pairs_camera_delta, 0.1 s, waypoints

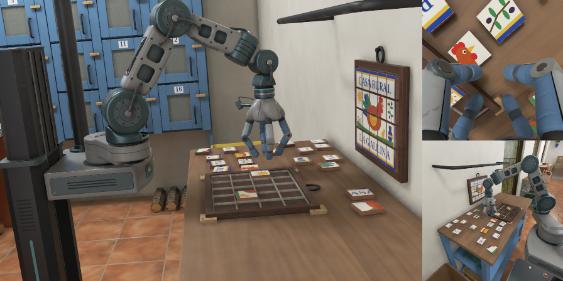R 165 31 1356, 7 97 22, 100 -8 3, 47, tips 0 -33 158, 33 0 157, 0 33 158, -33 0 158. Base. Camera 1224, -8 -97 -22

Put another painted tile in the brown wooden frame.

position x=+32 y=-22 z=+85 rotation rx=+0.1 ry=+1.1 rz=+0.3 grip=+1 thumb thumb_x=+0 thumb_y=+0 thumb_z=+0 index index_x=+0 index_y=+0 index_z=+0 middle middle_x=+0 middle_y=+0 middle_z=+0 ring ring_x=+0 ring_y=+0 ring_z=+0 | base forward=+0 left=+0 turn_left=+0.0
